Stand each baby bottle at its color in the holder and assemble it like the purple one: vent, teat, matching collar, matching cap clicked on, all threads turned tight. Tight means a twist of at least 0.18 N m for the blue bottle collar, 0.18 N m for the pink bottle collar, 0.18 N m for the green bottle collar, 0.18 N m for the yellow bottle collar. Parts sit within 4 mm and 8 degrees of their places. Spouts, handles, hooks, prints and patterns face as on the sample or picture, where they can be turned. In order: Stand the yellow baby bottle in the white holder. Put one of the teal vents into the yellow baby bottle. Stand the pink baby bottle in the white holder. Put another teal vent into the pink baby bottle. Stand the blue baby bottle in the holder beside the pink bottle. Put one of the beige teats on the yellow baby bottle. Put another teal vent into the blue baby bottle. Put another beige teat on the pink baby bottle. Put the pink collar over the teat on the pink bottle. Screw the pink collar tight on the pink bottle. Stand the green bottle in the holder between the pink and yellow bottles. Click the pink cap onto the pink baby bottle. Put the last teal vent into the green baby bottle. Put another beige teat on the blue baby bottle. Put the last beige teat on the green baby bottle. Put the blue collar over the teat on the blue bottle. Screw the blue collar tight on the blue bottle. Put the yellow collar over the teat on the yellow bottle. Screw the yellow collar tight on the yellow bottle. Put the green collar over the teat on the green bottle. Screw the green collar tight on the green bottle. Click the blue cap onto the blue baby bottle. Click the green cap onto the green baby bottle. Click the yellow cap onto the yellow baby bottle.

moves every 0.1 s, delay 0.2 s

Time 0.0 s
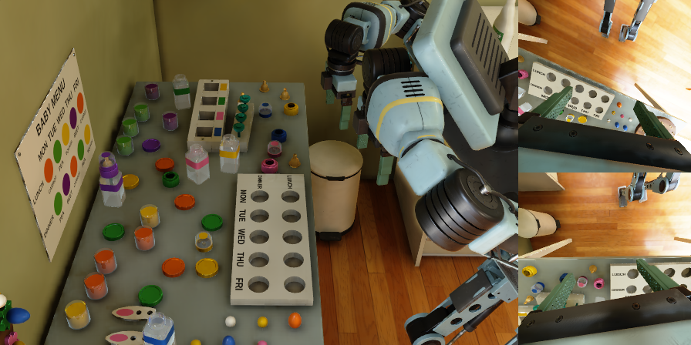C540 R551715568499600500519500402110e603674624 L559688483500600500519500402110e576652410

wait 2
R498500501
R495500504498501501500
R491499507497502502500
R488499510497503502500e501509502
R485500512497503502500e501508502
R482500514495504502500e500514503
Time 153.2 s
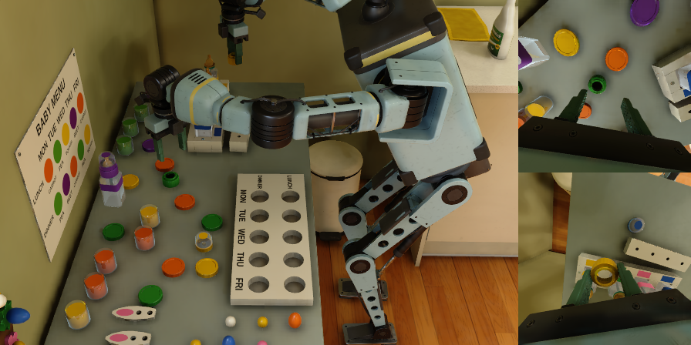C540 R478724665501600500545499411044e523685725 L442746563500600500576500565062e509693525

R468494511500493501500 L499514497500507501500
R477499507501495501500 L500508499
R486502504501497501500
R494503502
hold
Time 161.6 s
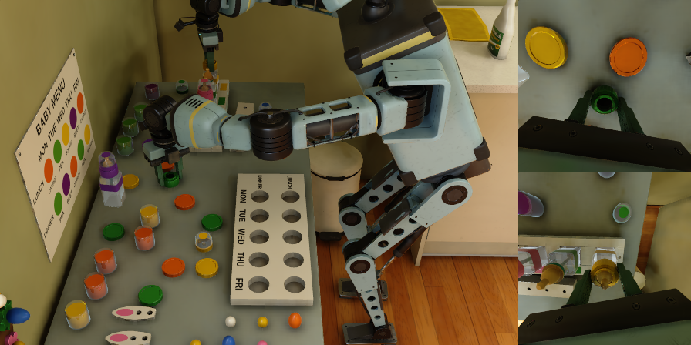C540 R462736670500600500492500600044e519692721 L441763562500600500584500555045e509701527

R500500500500552500500e499499499
R499500500500552500500
R500500499500552500500
R500500499500552500500e500499500
R500500499500552501500
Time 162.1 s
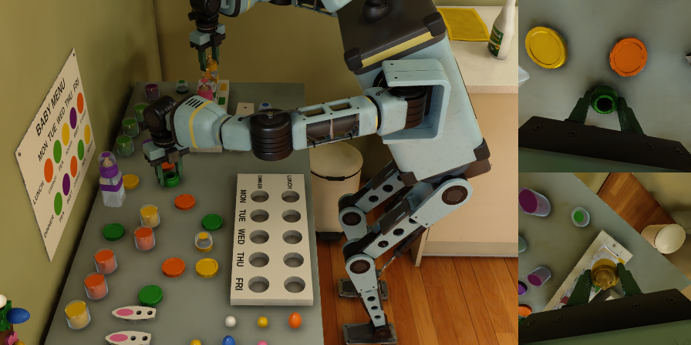C540 R462736670500600500578500563044e519692721 L441763562500600500584500555045e509701526

R500500500500552501500
R500500500500553500500e500499500
R500501500500553500500
R500500500500552500500
R500500500500552500500e500499500
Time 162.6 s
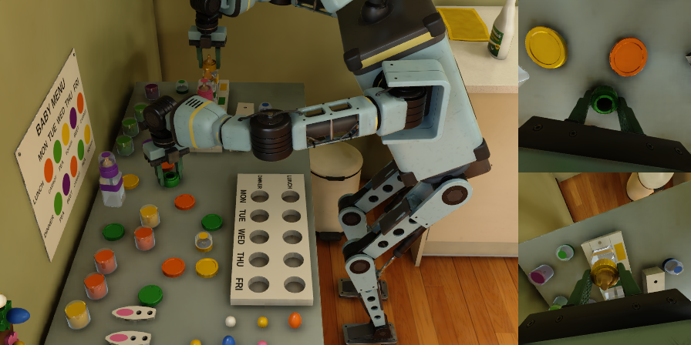C540 R462737670500600500595500470044e519692721 L441763562500600500584500555045e509701526

R500500500500553500500
R500500499500553501500
R500501499500552501500e500499500
R500501500500552500500
R500500500500552500500
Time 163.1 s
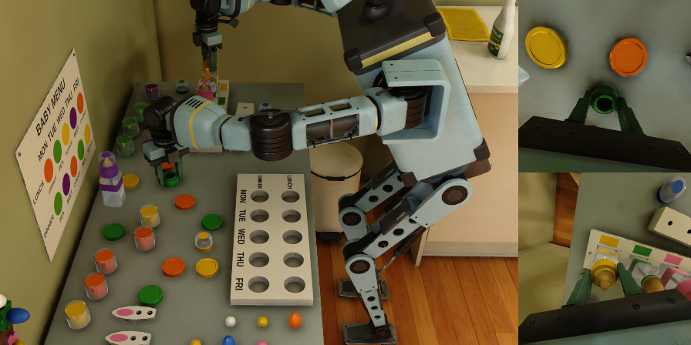C540 R462737670500600500529500404044e519692721 L441763562500600500584500555045e509701526

R500500500500552501500e502498502
R500500500500553501500
R499500500500553500500
R499501500500552500500e500499500
R500500500500552501500
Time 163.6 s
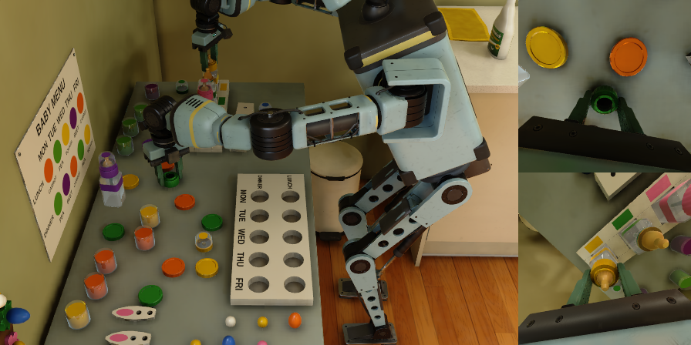C540 R462737670500600500436500423044e519691720 L441763562500600500584500555045e509701527

R500500500500552501500
R500500500500552501500e502498502
R500500500500551501500
R499500500500544501500
R499501500500535500513
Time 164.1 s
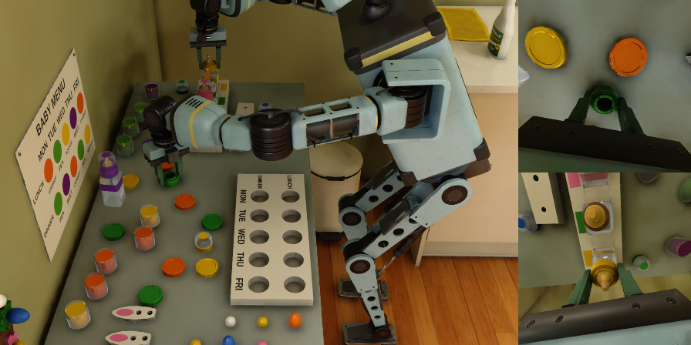C540 R462737670500600500400500508044e520690721 L441763562500600500584500555045e509701527

R499500499500521500500
hold
R500501500500490501500
R501501501500474500500e501499502
R500500500500461500500
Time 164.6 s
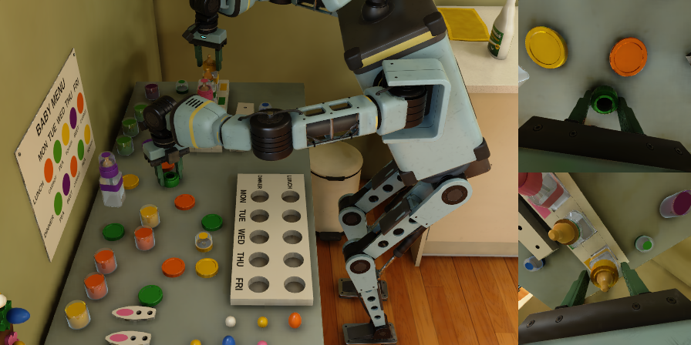C540 R462737670500600500406500535057e519691721 L441763562500600500584500555045e509701527

R500499500500452500500
R500499500500448500500e500499500
R500501500500447499500
R500500500500447499500
R500500500500447499500e500499499
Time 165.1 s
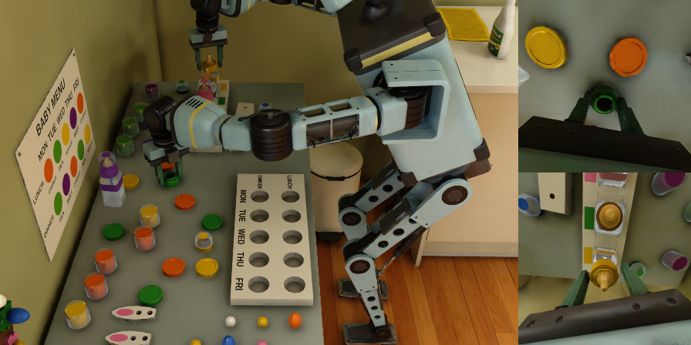C540 R462737670500600500413500452057e520691721 L441763562500600500584500555045e509701526

R500500500500447500500
R500500500500447500500
R500502500500447499500
R499499500500447499500e500499500
R500500500500447499500
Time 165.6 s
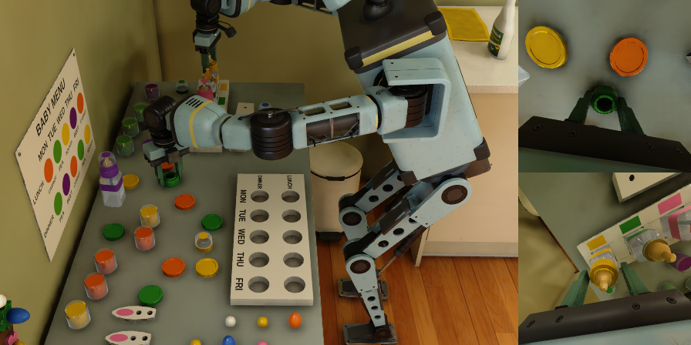C540 R462737670500600500493500400057e520692721 L441763562500600500584500555045e509701527

R500499500500447500500
R500499500500447500500e500499500
R500501500500448499500
R500500500500448499500 L500500500
R500501500500447499500e500501500
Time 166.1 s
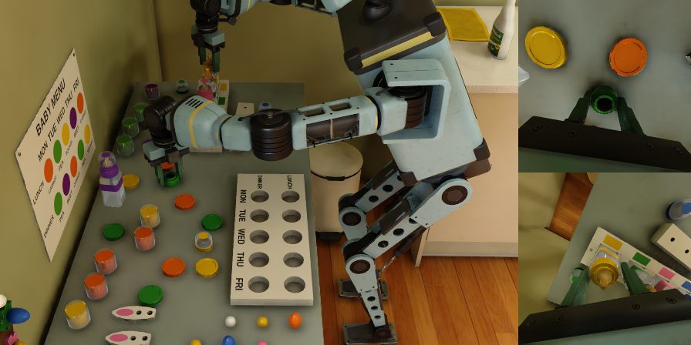C540 R462737670500600500579500439057e519692721 L441763562500600500584500555045e509701527

R500500500500447500500
R500500500499447500500
R500500500499447500500e500499500
R500500500500447500500
R500499500500447500500
